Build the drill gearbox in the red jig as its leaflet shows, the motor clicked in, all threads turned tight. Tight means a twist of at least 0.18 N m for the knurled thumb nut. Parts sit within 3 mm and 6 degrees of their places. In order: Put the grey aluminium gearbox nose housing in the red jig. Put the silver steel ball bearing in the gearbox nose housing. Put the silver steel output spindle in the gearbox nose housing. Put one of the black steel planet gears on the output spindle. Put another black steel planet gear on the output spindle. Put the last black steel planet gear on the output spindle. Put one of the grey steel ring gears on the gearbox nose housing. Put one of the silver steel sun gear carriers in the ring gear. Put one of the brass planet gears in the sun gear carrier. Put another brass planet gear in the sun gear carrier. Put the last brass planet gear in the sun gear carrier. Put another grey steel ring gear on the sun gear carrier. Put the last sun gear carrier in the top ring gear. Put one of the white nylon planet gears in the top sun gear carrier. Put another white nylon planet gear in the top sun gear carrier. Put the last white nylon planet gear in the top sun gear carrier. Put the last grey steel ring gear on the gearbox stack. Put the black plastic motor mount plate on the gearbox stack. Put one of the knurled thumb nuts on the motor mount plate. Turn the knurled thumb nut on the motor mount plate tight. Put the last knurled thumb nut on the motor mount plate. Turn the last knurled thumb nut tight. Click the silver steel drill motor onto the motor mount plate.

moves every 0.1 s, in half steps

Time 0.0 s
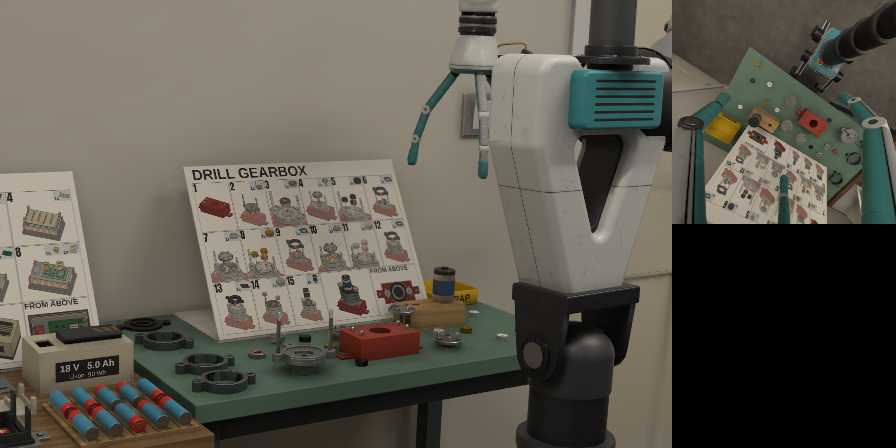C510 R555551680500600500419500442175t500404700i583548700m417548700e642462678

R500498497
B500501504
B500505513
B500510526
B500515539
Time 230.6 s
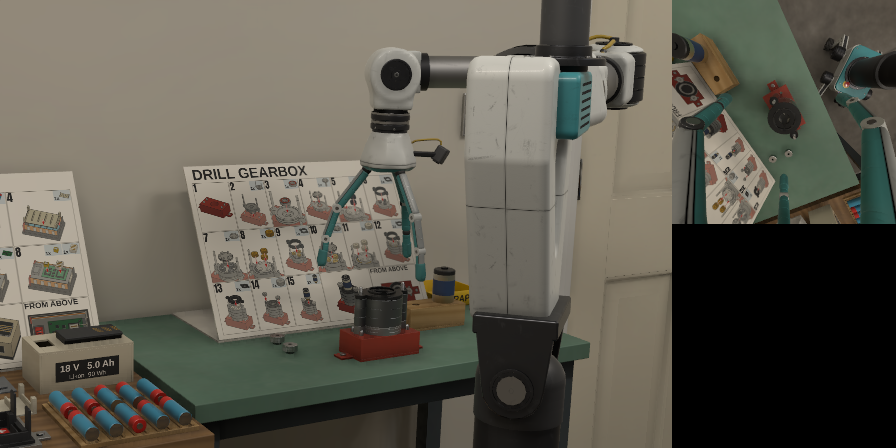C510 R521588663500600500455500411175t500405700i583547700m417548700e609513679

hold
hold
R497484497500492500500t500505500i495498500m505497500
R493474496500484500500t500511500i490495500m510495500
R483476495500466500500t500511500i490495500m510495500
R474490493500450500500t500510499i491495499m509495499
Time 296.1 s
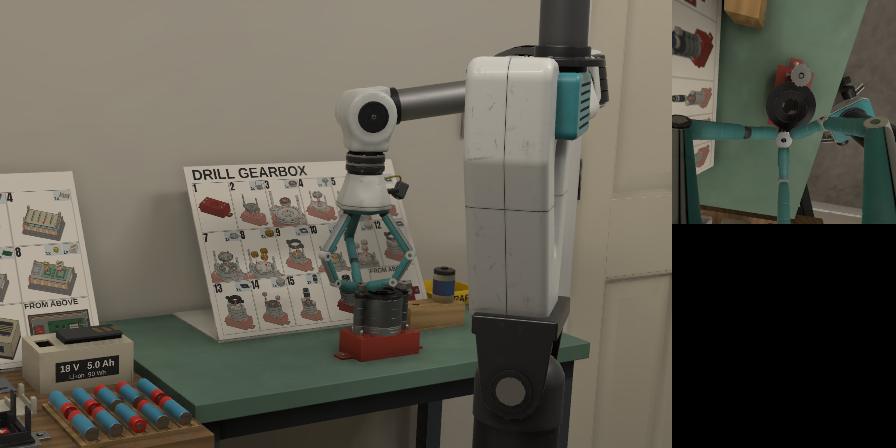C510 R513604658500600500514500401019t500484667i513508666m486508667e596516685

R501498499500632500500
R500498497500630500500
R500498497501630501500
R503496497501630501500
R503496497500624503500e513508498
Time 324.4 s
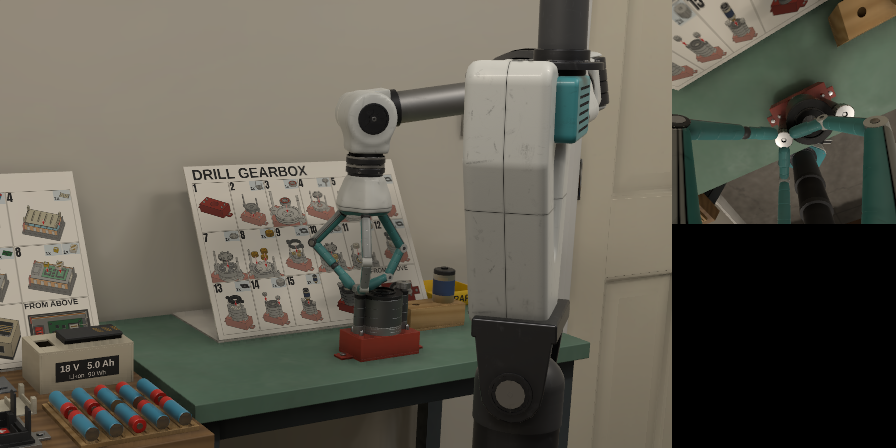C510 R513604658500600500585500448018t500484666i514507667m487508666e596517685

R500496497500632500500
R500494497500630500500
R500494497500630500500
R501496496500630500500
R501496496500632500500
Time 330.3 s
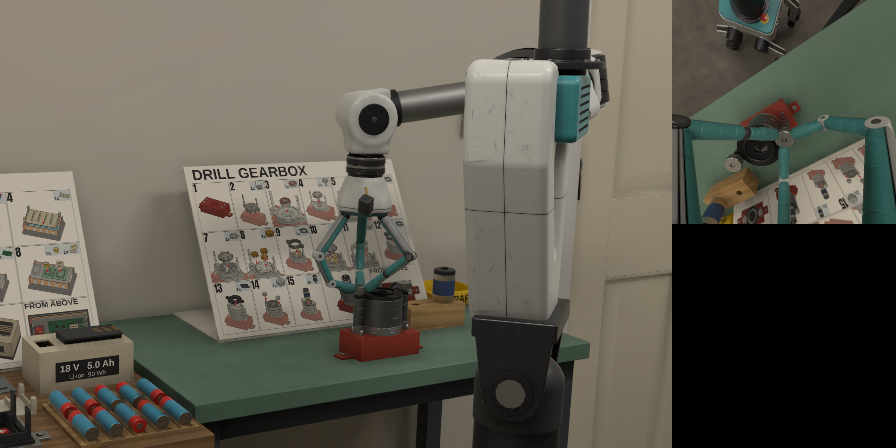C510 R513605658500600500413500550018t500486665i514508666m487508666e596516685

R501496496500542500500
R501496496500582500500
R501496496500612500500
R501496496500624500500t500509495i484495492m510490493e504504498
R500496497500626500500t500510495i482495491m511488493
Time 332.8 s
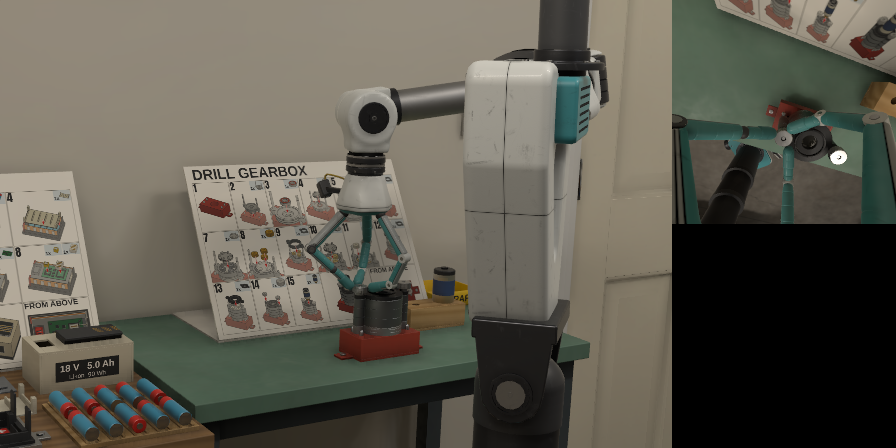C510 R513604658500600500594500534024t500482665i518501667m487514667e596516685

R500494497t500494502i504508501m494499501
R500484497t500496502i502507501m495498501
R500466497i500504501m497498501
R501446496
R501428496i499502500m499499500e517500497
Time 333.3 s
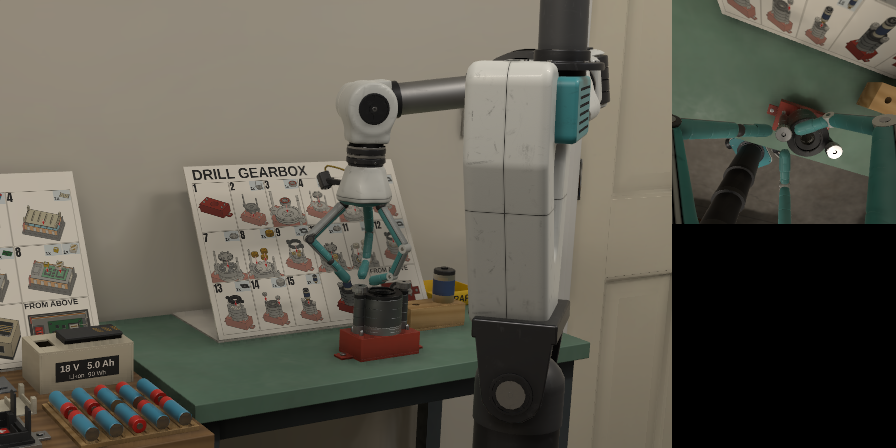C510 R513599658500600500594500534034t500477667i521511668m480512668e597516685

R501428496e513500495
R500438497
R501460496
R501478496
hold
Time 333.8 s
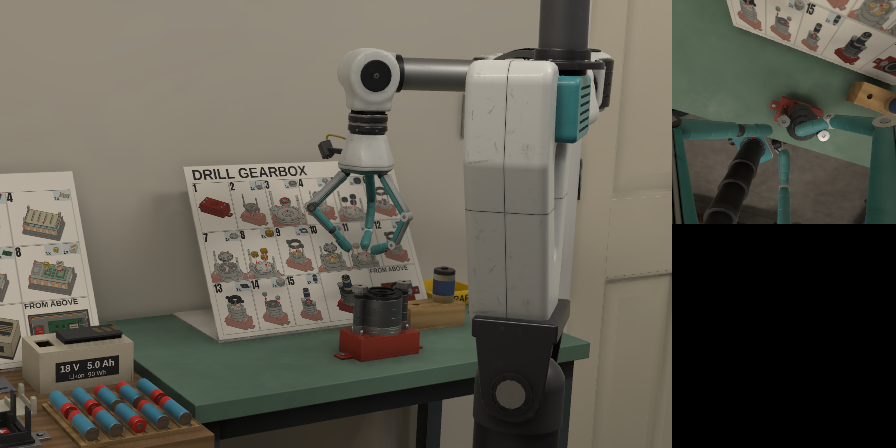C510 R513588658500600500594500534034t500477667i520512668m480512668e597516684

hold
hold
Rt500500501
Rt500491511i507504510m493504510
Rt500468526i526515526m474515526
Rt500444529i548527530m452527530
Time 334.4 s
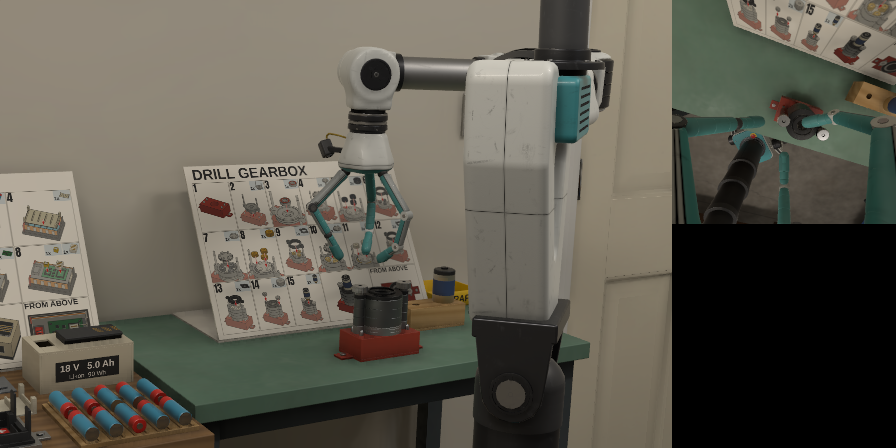C510 R513588658500600500594500534077t500453688i538522688m462522688e597516684

Rt500446519i552530519m448530519
hold
Rt500483500i515509500m485509500
hold
hold
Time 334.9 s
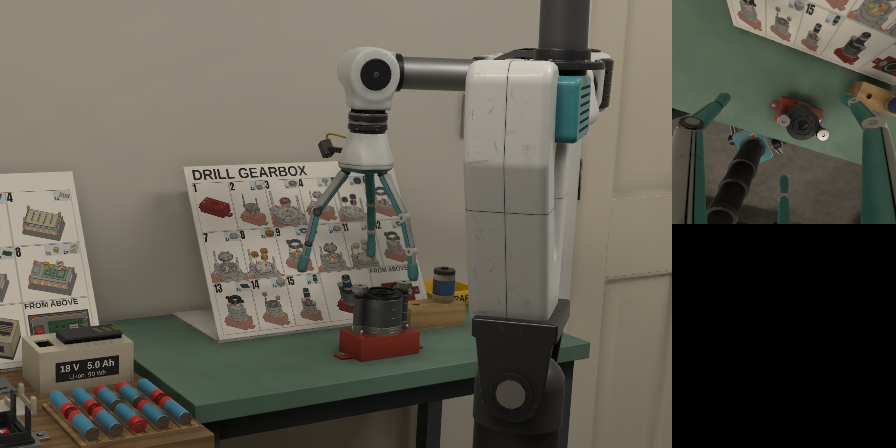C510 R513588658500600500594500534175t500404700i583548700m416549700e597516684

R503492503500502500500t500503500i498498500m503498500
R507486507500504500500t500510500i493496500m508495500
R510480512500506500500t500512500i490494500m510494500
R513480512500506500500t500511500i491495500m509494500
R518484519500508500500t500511500i491495500m509495500
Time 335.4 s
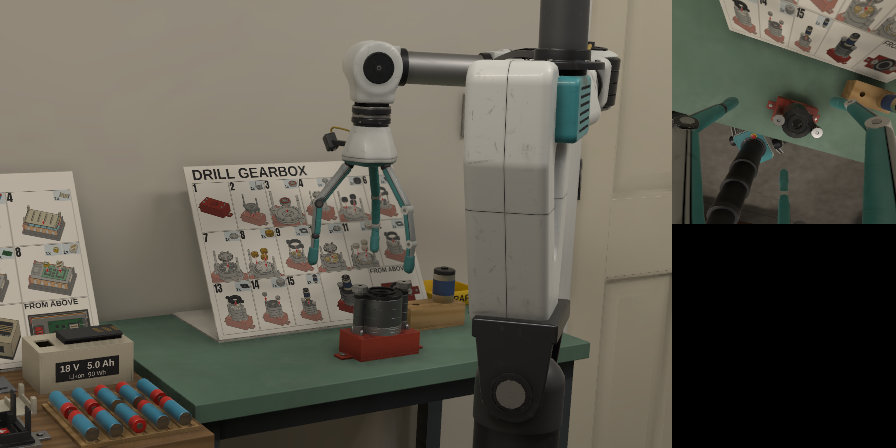C510 R514585661500600500595500531152t500418700i572541700m429541700e599515683

R521488525500512500500t500511500i491495500m509495500
R527492533500514500500t500511500i491495500m509495500
R531494537500516500500t500511500i491495500m509495500
R533496541500518500500t500511500i491495500m509495500
R534498543500518500500t500511500i491495500m509495500
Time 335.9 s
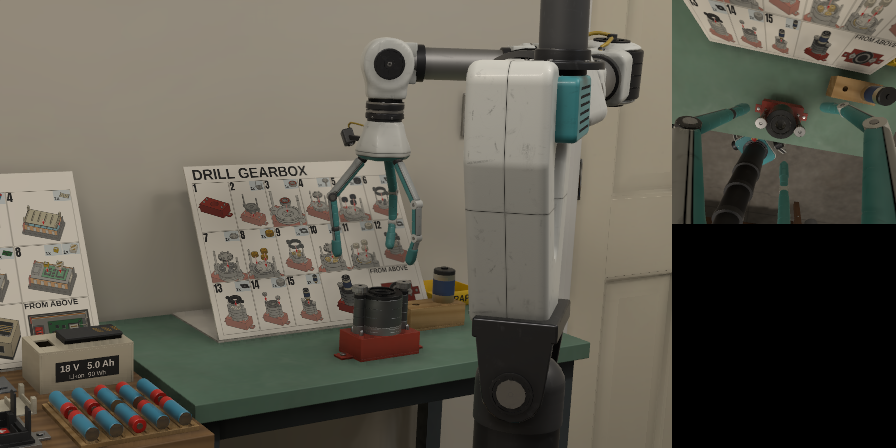C510 R520584669500600500598500520118t500437700i557533700m443533700e607512680

R536498544500518500500t500511500i491495500m510495500
R536500544500518500500t500511500i491494500m510494500
R536500544501518501500t500511500i491494500m510494500
R536500544501518499500t500512500i490494500m510494500
R536500547501520499500t500512500i490495500m510494500e535492477
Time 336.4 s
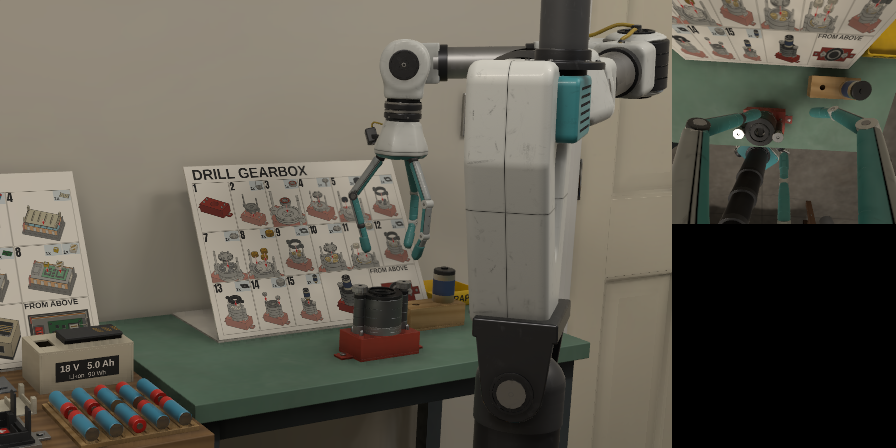C510 R528585679500600500600500507082t500455700i543524700m459524700e616508674

R534502545500520500500t500512500i490494500m510494500e530496479
R534502545501520501500t500505500i489494500m511494500
R536502544501518501500t500506500i490494500m505497500
R536500544501518499500i495497500m505497500
R536502544501518499500t500503499i498499499m503498499
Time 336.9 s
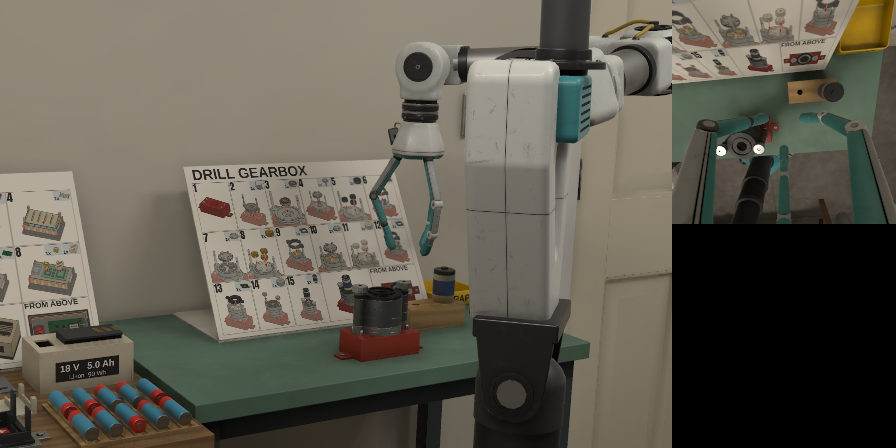C510 R535586689500600500600500492055t500467700i530517700m470517700e622506670

R534502545500520500500t500508498i490495497m512493497
R534502545500520500500t500501500i499499500m501499500
R534502545500518500500
R536504544500518500500
R533504541503518500500e512502490
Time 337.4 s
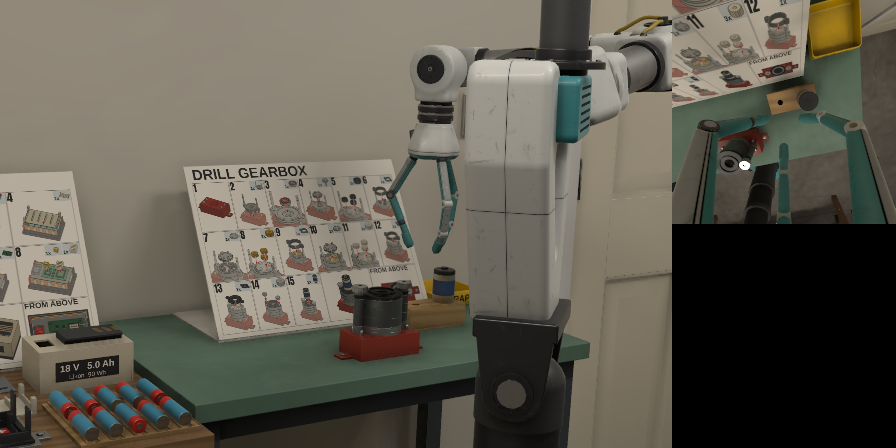C510 R543587699500600499598500478051t500468700i528516700m472516700e625504667

R531504540503516500500t500499500
R528502537503516500500
R527504536500514500500
R522506529500512500500
R518506522500510500500
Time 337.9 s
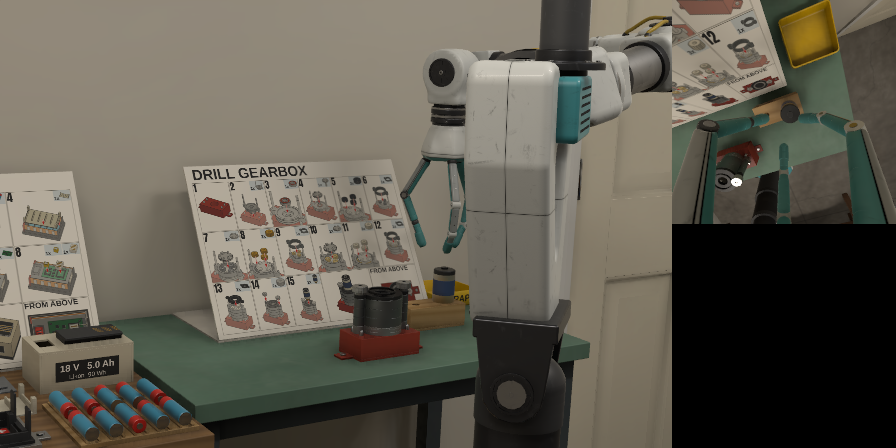C510 R549589708500600500595500468052t500467700i528516700m472516700e627504665

R513508515
R509508511500506500500
R507510507
R504508504
R501506501
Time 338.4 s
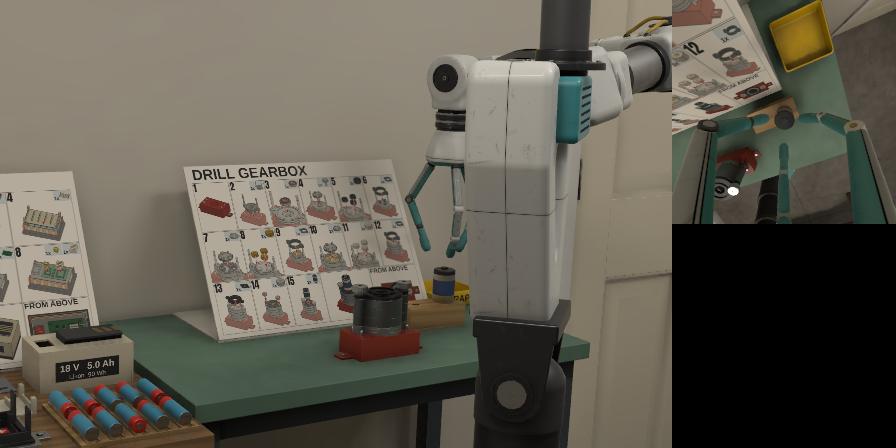C510 R550591710500600500594500465052t500467700i528516700m472516700e627504665

R501504499
R500504497
R500504497
hold
hold
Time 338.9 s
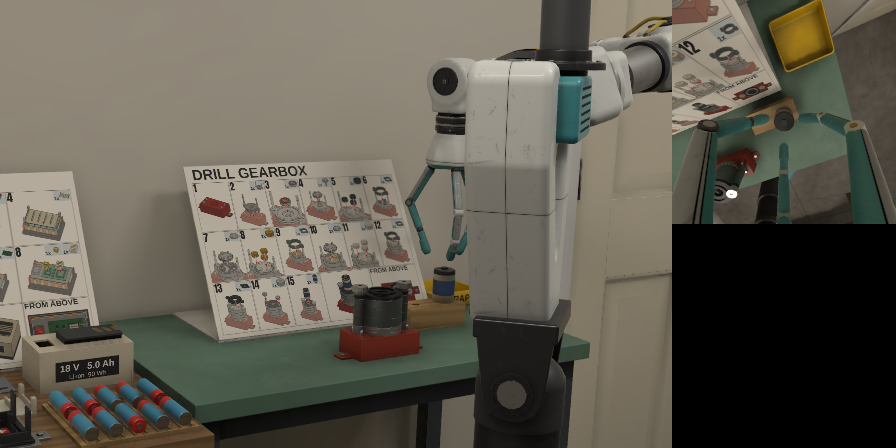C510 R551592710500600500594500465052t500467700i528516700m472516700e627504665

hold
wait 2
R500516497501502499500
R500534497
R500552497e489514512
R497556497e493518510
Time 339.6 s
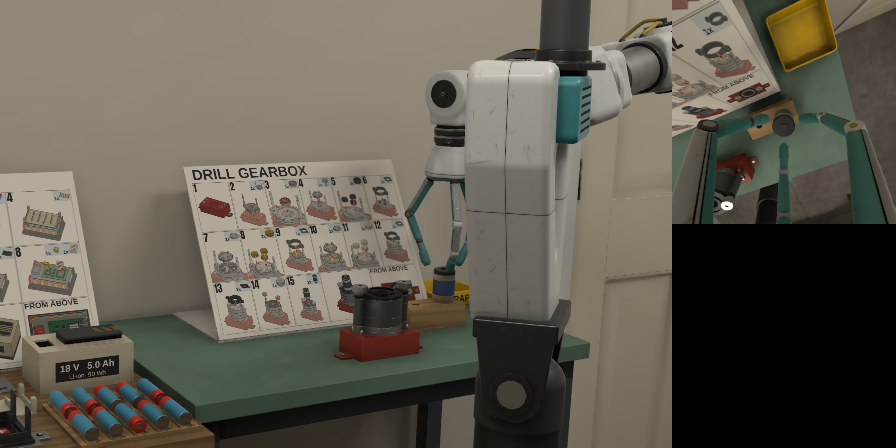C510 R551599710501600500593500464052t500467700i528516700m472516700e626505666

R497550497
R500538497
R500524497
R500512497
R500506497
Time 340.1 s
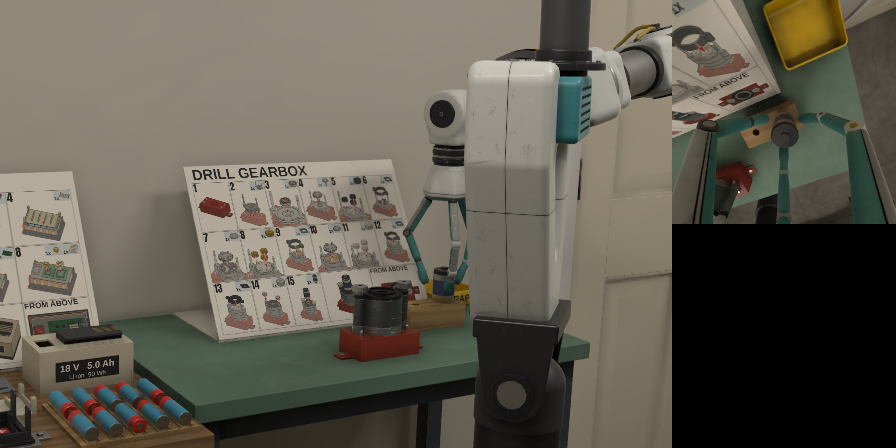C510 R550606710500600500593500464052t500467700i528516700m472516700e625507668

hold
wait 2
Rt500503500i497499500m503499500
R500496497t500505500i495498500m505498500
Rt500505500
Rt500505500i495497500m504497500
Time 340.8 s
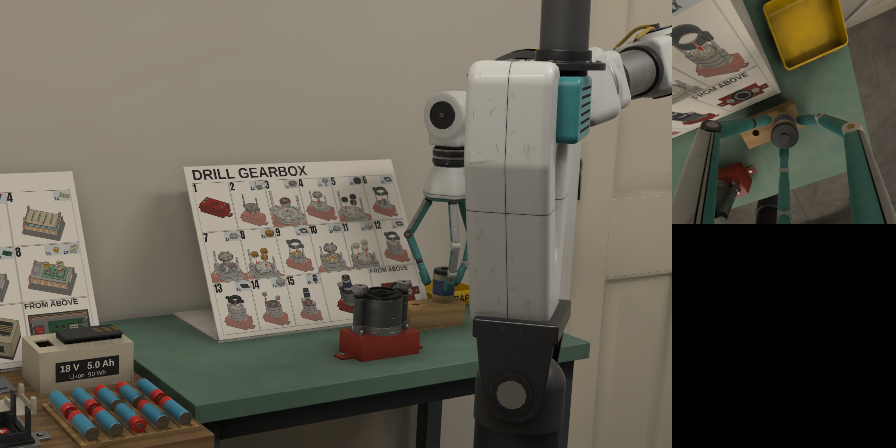C510 R550606710500600500593500464043t500472700i524514700m476514700e625507668

Rt500505500i496497500m504497500
Rt500505499i493496498m507496498
Rt500511497i485491495m515492495
Rt500515495i481489493m520489493
Rt500513496m518490494
hold
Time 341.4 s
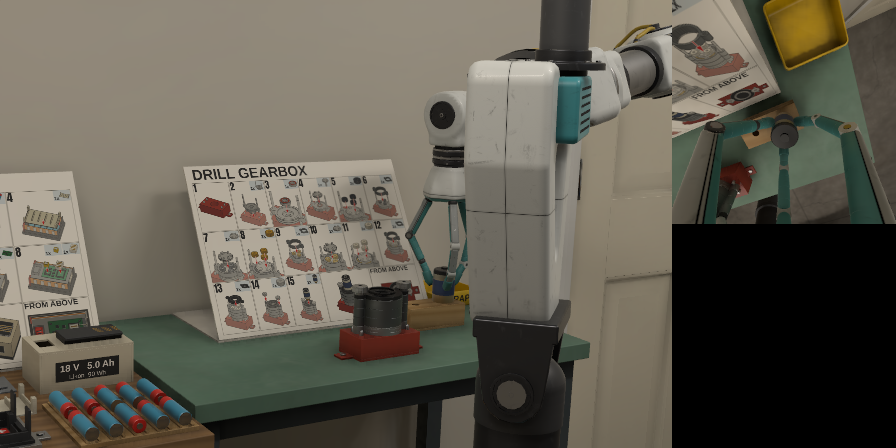C510 R550606710500600500593500464032t500478698i520511699m480511699e625507668

R500492497
R500476497
R500456497
R497444489500504500500
R489438476500508500500
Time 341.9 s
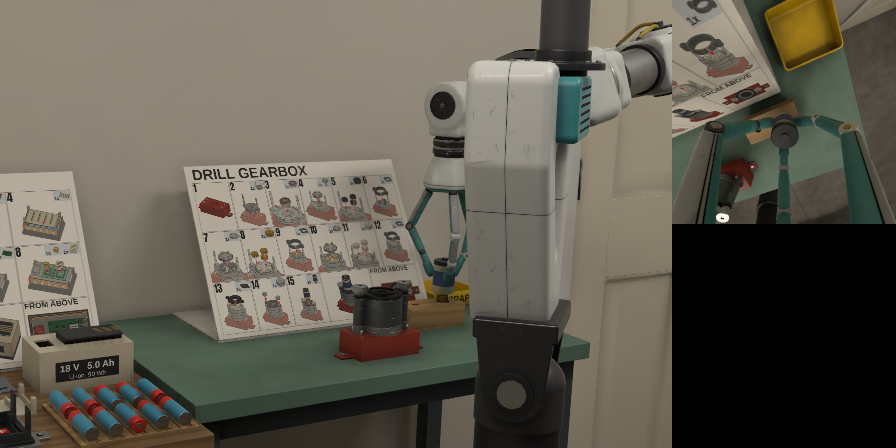C510 R550601710500600500593500463032t500478699i520511699m480511699e626506667

R473442450500518500500
R453444424500526500500e497500503
R440450400500534500500e488504510
R433452389500538500500e482506516
R432456385500542500500e470506524
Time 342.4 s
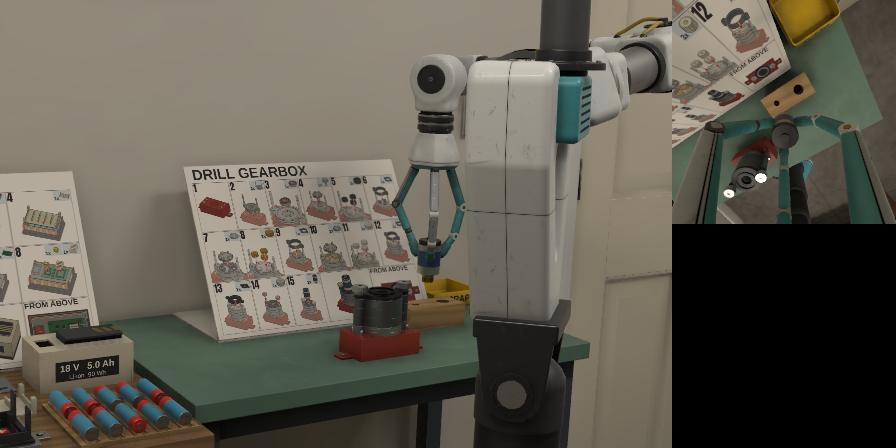C510 R541590694500600501584500446032t500478698i520511699m480511699e625505667

R430456384500542500500e460510531
R429458382499542499500e449516540
R430460384499542499500
R433464389499542499500
R439470398499538501500
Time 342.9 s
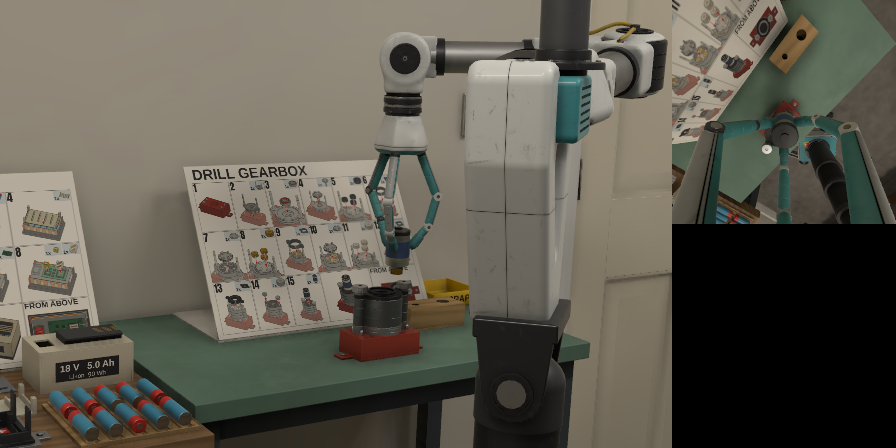C510 R526582670501600501564500423032t500478698i520511699m480511699e613508676

R454480420499530501500
R470492445499520501500
R485502469
R495508485
hold
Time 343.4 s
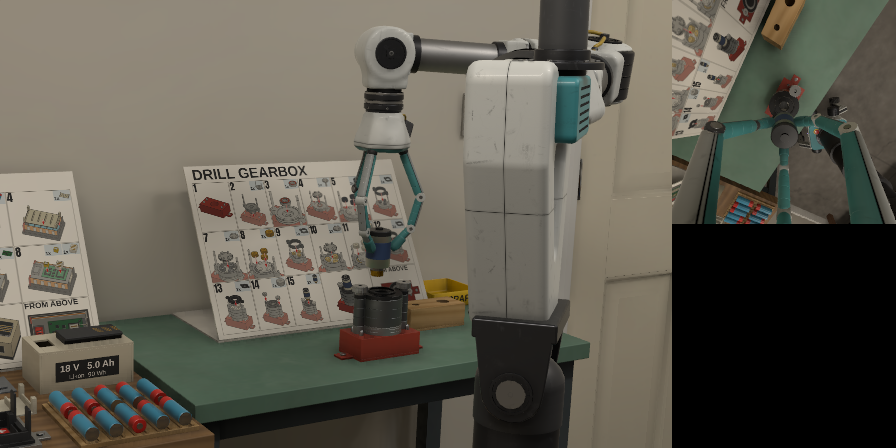C510 R519581659501600500552500415032t500478698i520511699m480511699e604511681

hold
hold
hold
R500496497
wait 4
R503504500504504498500
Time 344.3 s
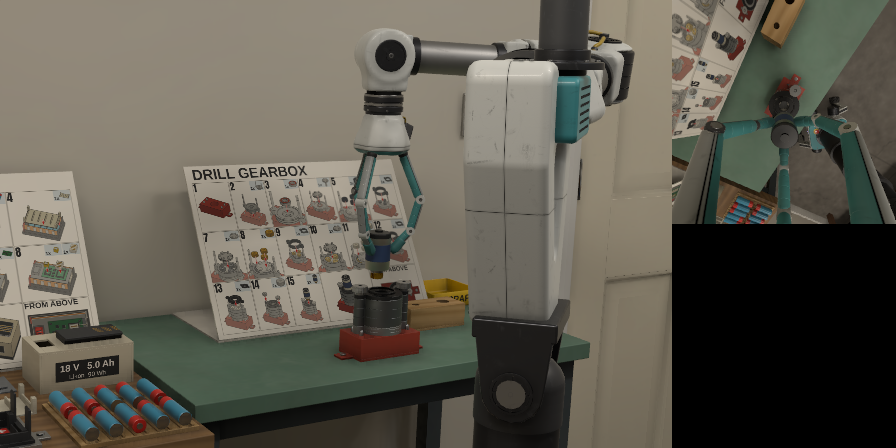C510 R519581659500600500552500415032t500478698i520511699m480511699e604511681

R506512505510508495500
R509522508514510494500
R507528510514510494500
R507528507513508495500
R506524503
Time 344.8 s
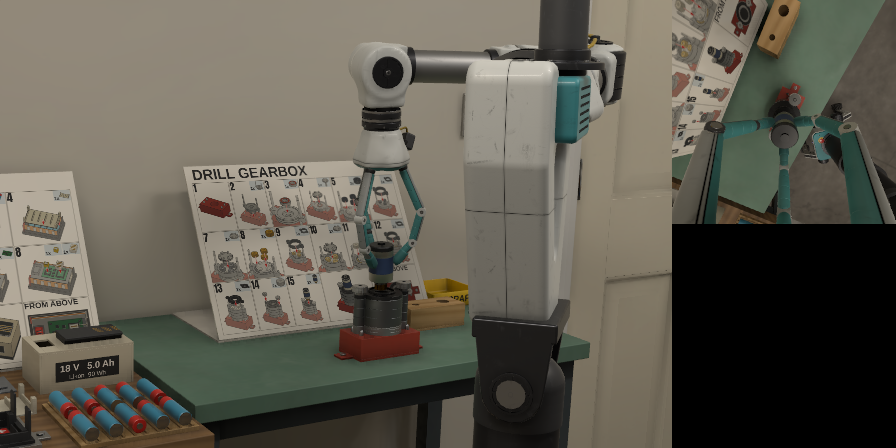C510 R520587662505600509546505411032t500478698i520511699m480511699e601512683

R503516500
R501512499
R501508496
R500506497
R501502499
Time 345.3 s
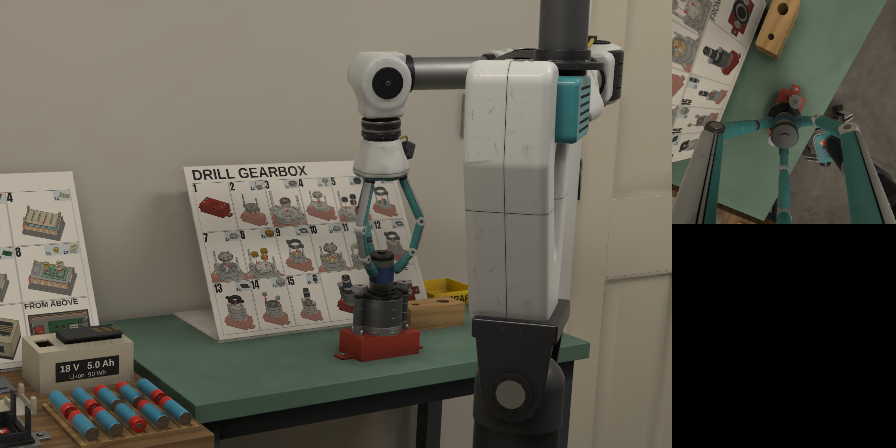C510 R521590662505599509546506411032t500478698i520511699m480511699e601512683

R504498501
R503498500
R501498496
R498498493
R497496492
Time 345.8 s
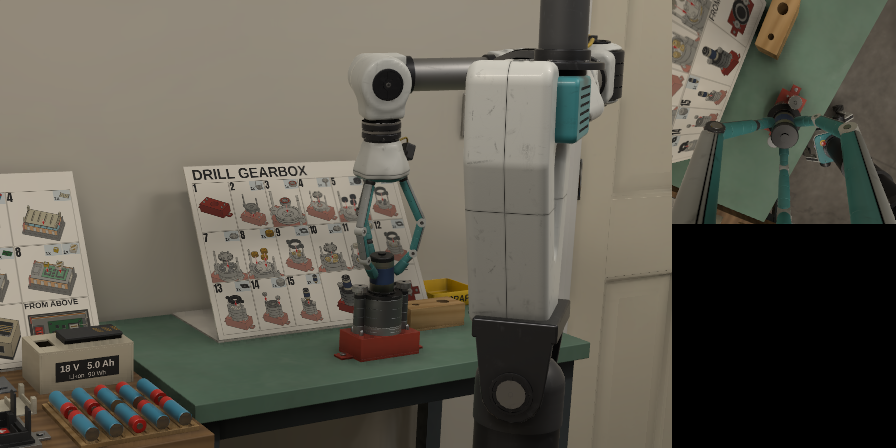C510 R521591662505599509546506411032t500478698i520511699m480511699e601512683

R500496494496500502500
R501496499492500503500
R504496501489500506500
R504496504489500506500
R504496504489500506500
